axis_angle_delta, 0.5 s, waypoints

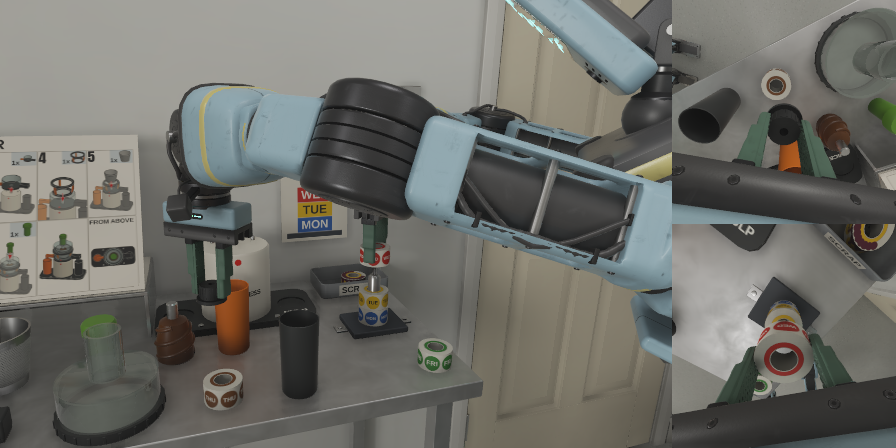R 531 -61 152, 0 0 -100, 5 -100 0, 54. L 655 252 173, 1 0 -100, 99 11 1, 31. Base. Camera 222 741 434, 42 -87 -26, -90 -44 1

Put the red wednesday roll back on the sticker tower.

right position: 0.0 0.0 -4.3; rotation: 0.85 -0.36 0.39 0.1; gripper: 4.9
left position: 0.0 0.0 0.0; gripper: 1.9
